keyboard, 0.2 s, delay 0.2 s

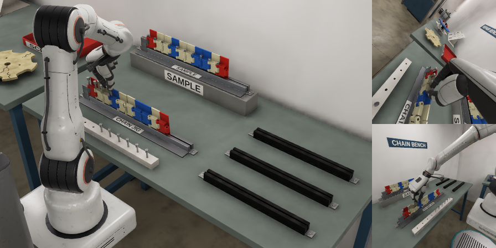R -298 966 1541, 13 98 17, -68 -3 73, 0, tips 21 53 176, 23 80 178, 10 64 89, -14 61 79, -31 60 72. Base. Camera 1097, -1 60 80, 100 2 0

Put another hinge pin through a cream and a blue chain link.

> d1 f4 w1
